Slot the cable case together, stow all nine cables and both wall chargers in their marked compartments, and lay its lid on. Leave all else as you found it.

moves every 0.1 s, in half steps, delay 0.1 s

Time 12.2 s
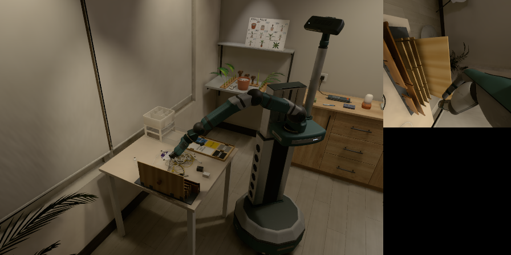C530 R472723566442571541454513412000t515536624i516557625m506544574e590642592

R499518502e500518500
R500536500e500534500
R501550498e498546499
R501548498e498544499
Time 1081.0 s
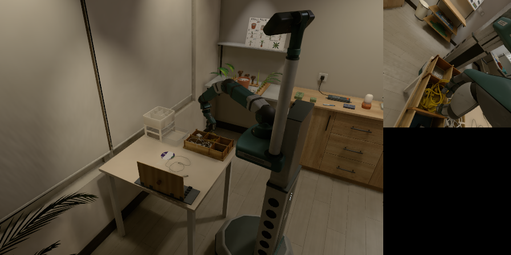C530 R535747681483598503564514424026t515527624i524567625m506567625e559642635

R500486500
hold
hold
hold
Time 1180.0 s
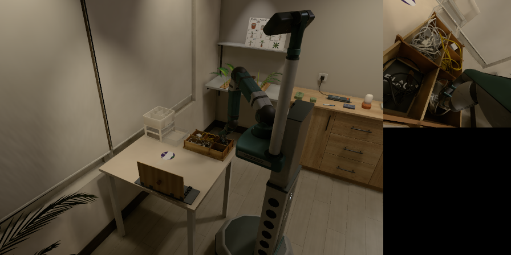C530 R563769663523597501439513578000t515542624i524548625m506548625e573626637

R496496495t501508497
R498460499t501505498i499497499m500497499
R498438499502500501500t500503499i499498499m500498499
R500432500
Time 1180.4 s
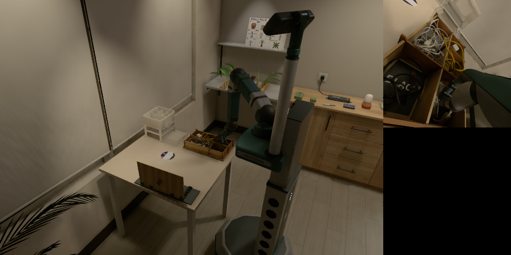C530 R562766663523597503438512578000t515541624i524548625m506548625e573621635

R500432500t501505498i499497499
R502434501t501507498m500497498
R501452498i498496499m500496498
R500478500t501508497i498495498
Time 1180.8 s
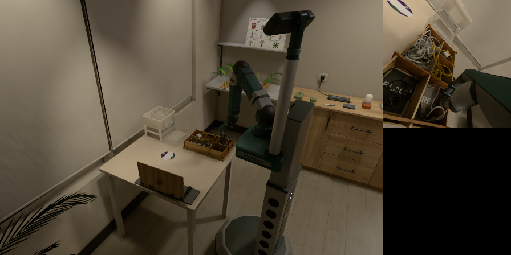C530 R562754662522597504438511578000t515541624i524549625m506548625e575611630

Rt500505498i499499499m500500499
hold
Rt501503499i500502500m500501499
Rt501503499
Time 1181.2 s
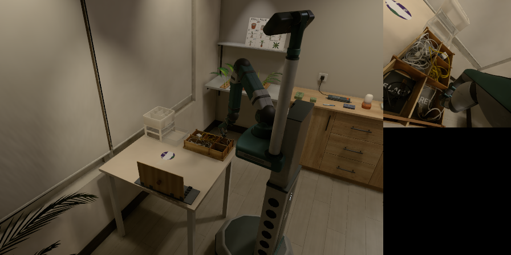C530 R562751662523597504438511578000t515541624i523547625m506549625e576609628

hold
hold
Rt500503499
Ri501502500
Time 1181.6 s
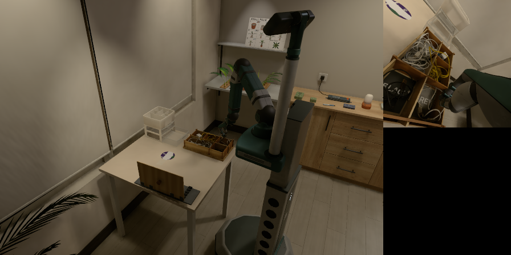C530 R562751662523597504438511578000t514540624i523547625m506550624e576609628

hold
Rm500499500
hold
hold
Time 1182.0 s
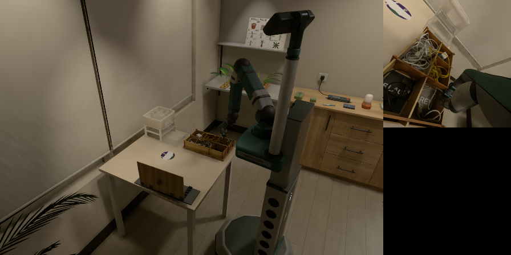C530 R562751662523597504438511578000t514540624i523547625m506550625e576609628

R510472503493506500500
R521448508484516500500
R547446515467538501500i501503501
R569464524451558501500
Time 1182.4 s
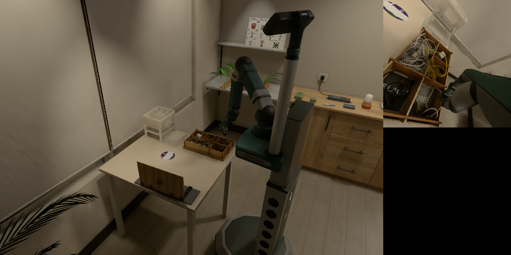C530 R564746663523597498442515580000t514540624i523547625m506549625e578604626

R582476529443570502500
R583482528445568498500i500502500
R557488517464544498500
R525494505485518498500
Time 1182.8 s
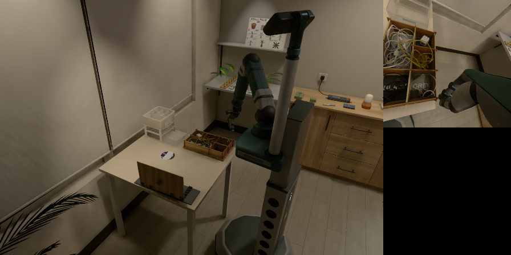C530 R580739667509587452484549586000t515541624i524548625m506549625e591602627

hold
Ri501502500
Ri501502500
Rt500502499i501502500
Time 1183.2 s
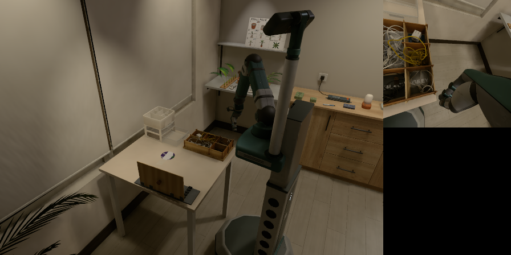C530 R581739666508586449487551585000t515540624i524548625m506549625e591602627

R502502501
hold
hold
hold
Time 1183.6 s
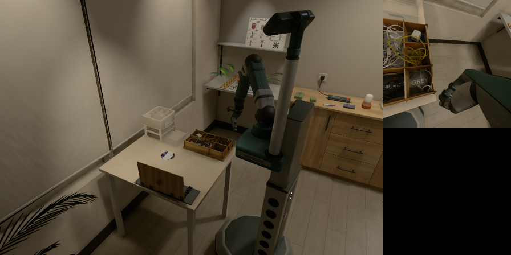C530 R581739667508586449487551585000t514540624i524548625m506549625e591602627

hold
R483500502492540502500t500501499i501505501m500501500
R466500503484580504500t500496500i502509501m500506500
R456500504478600501500t499490501i502514502m500512501
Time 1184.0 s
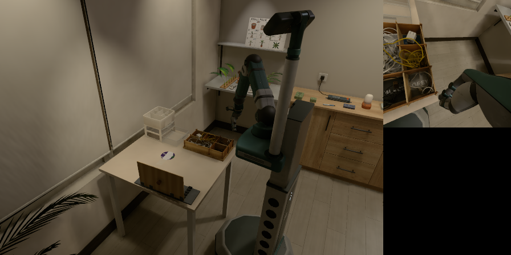C530 R579739667497584446502554584000t515540623i524549625m506550625e591602628

R454500503479602497500t500489501i501514501m500513501
R453498501481602493500i500511500
R450498499482602487500i499504499m500504500
R448498498482602483500t500499500
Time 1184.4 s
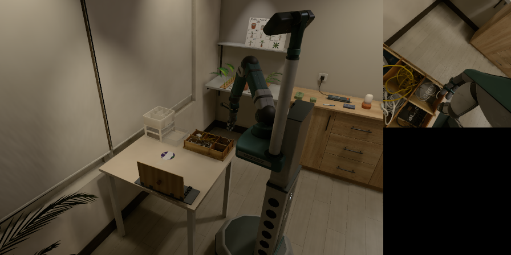C530 R567739667457577452561564547020t514529624i525565626m506564626e585606629

R446498497484602477500
R448498493484600472500t501501500
R450500490485598466500i499500500
R454502487488596461500
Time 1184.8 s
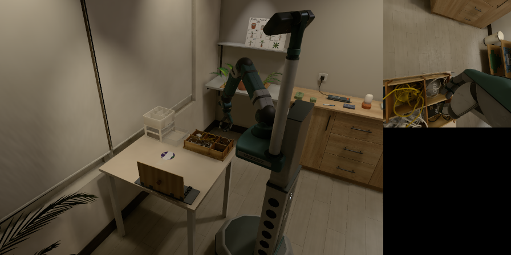C530 R557738667447581476584554494020t515529624i524564626m506564625e579608629

R457506487491594456500
R458516485493590452500
R460530486496580451500
R472548493498552464500
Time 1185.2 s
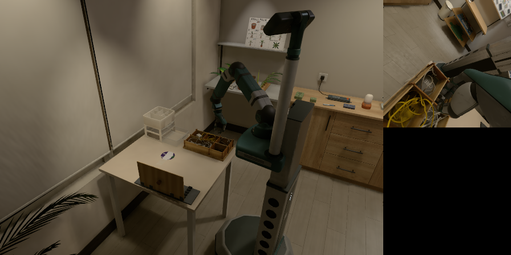C530 R547742665472596502571522433020t515530624i523564626m506564625e566617629

R485558498500522484500
R497542501
hold
hold
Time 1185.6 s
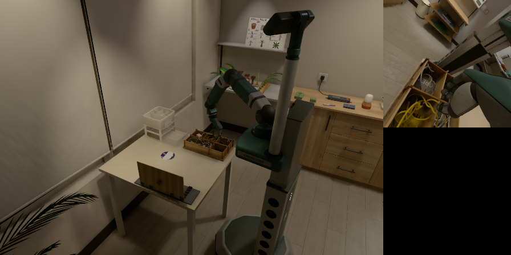C530 R545750664480598504565517426020t515530624i523564626m506564625e562625631

R502498501500500500500
hold
hold
R496516500
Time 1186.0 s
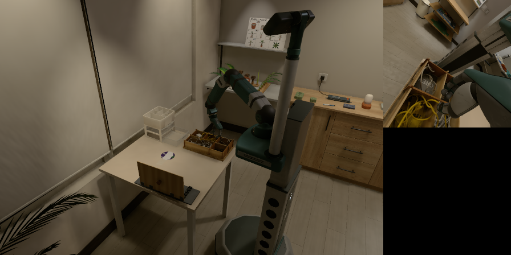C530 R546750665480598504565517426020t515530624i523564626m506564625e562625631

R492532498500498500500
R492536498
R495528501
R497516501
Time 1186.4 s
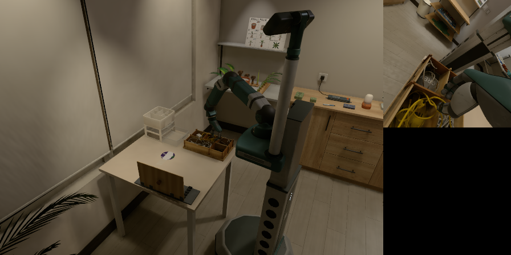C530 R544756664480598504566517427020t515530624i523564626m506564625e561630632

hold
R500502500
hold
Rt500505500i500494500m500495500
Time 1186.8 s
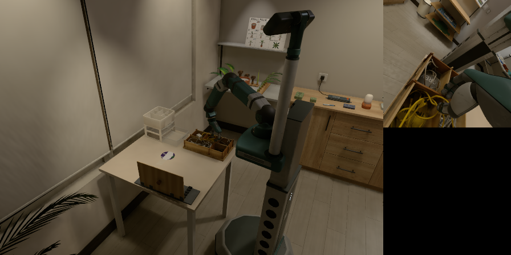C530 R544757664480598504566517427020t515530624i523564626m506564625e560632633

hold
Rt500505500i500494500m500495500
Rt500504500i500494500m500494500
Rt500504500i500494500m500495500
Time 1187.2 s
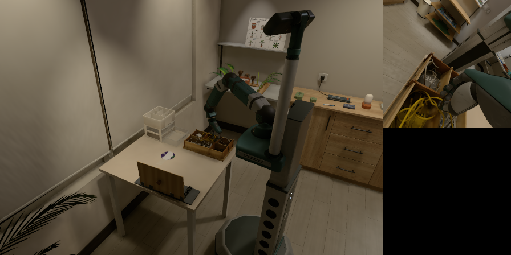C530 R544757664480598504566517427008t516535624i524558626m506559626e561632633

Rt500504500i500493500m500494500
Rt500504500i500493499m500494500
Rt499505500i500493499m500494500
Rt499507499m500494499
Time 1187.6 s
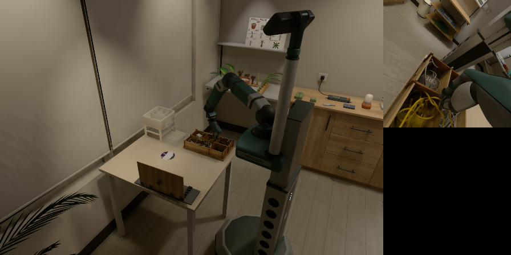C530 R544757664480598504566517427000t515537625i524550626m507552627e561632633

Rt500507499i500498499m500497498
Rt501510497i499497499m499495497
Rt501515494i498494498m499492495
Rt502519492i497492497m498490494
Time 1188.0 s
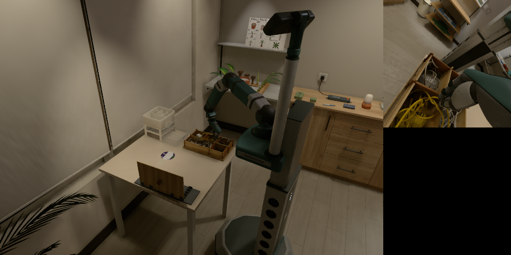C530 R544757664480598504566517427000t515540625i524547624m507551626e560632633

Rt502518493m498490495
hold
hold
hold
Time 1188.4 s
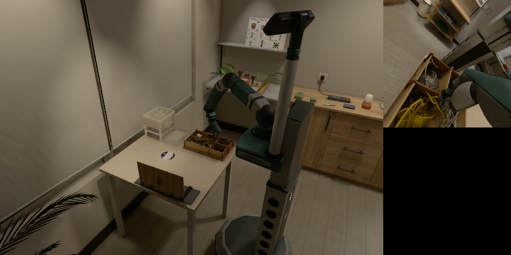C530 R544757664480598504566517427000t514541624i524546624m505551626e560632633

hold
hold
R500496500
R500494500
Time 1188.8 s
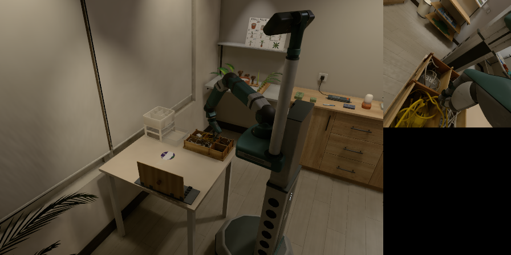C530 R544757664480598504566517427000t514541624i524546624m505551626e560632633

hold
R500498500
hold
hold
